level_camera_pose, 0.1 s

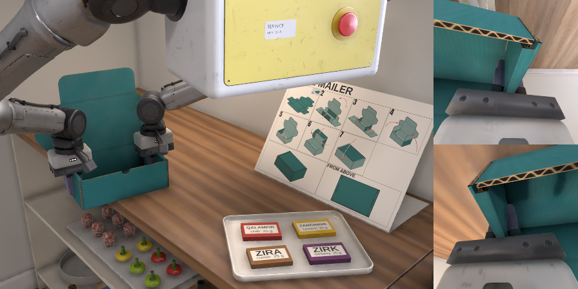R -169 572 1176, 0 100 0, -85 0 -52, 9. L -360 571 1057, -1 100 0, -85 0 -53, 9. Base. Camera 1402, 0 39 92, 100 0 0
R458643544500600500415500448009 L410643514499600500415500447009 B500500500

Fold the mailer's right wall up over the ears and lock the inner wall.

R458643544500600500415500448000 L410643514500600500415500447000 B500500498
